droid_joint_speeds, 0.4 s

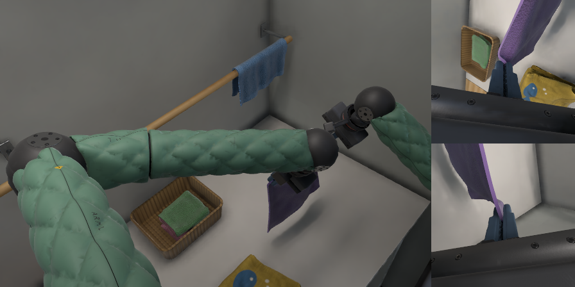R joints 26 22 -23 108 34 -88 -85, 811 -149 292, 45 29 -85, 76 38 53, 3. L joints 85 28 -107 115 51 -92 36, 701 37 306, 44 27 -86, -73 -46 -51, 3. Torso joints 935. Base. Camera 130 243 1037, 71 -9 -70, -21 -97 -10

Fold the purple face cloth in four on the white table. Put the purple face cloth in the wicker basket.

[0.01, 0.04, -0.03, 0.03, 0.01, -0.01, -0.08, 1.00, -0.01, -0.03, -0.06, 0.01, -0.07, 0.00, 0.02, 0.98, -0.002, 0.000, 0.000, 0.000]
